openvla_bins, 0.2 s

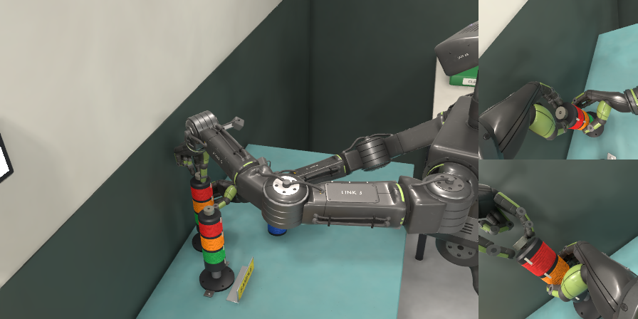R -100 128 1435, -76 53 -38, -61 -38 69, 50, tips 16 15 124, 21 79 126, 4 80 126, -12 79 122, -28 88 110. L -109 40 1379, 5 85 52, 45 45 -77, 34, tips 16 -22 124, 23 -71 125, 6 -70 125, -10 -41 61, -22 -40 55. Base. Camera 1798, -6 -85 -53

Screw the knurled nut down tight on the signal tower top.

128 128 128 128 128 128 92 128 128 128 128 128 128 128 128 128 128 128 128 128 128 128 128 128 128 124 70 92 92 128 128 128 128 128 128 128 128 128 128 128 128 128 128 129 128 128 128
